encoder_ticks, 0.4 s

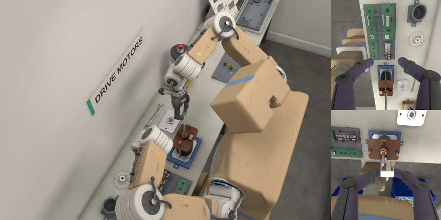R joints 131 5 -104 101 -71 45 -84, 306 -77 300, -14 0 -99, 2 -100 0, 19, tips 0 -16 145, 0 20 146. L joints 144 31 -112 126 -69 40 4, 299 219 315, 0 0 -100, 100 1 0, 46, tips 0 31 146, 0 -31 146. Torso joints 488. Base. Camera 20 570 1388, 28 -49 -83, -89 -45 -4
3538,2105,868,3192,1239,2556,1096,19,0,-16,145,0,20,146,3684,2405,774,3481,1261,2499,2094,46,0,31,146,0,-31,146,488,0,0,2048

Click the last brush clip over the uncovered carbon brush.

3540,2111,878,3207,1239,2553,1109,4,0,16,127,0,-30,109,3689,2408,782,3494,1263,2502,2107,46,0,31,146,0,-31,146,488,16,7,2048
